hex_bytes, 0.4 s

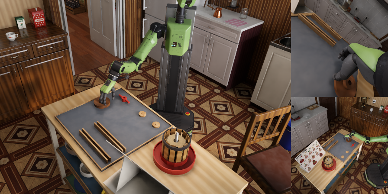R -200 1000 1309, 0 100 0, -65 0 -76, 59, tips 15 10 125, 23 84 126, 6 84 125, -10 40 66. Base. Camera 1093, 2 59 80, 100 -3 0

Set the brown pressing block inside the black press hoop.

80D7FC7FF80080080060E80080080080080080080080080080080080070580D69D
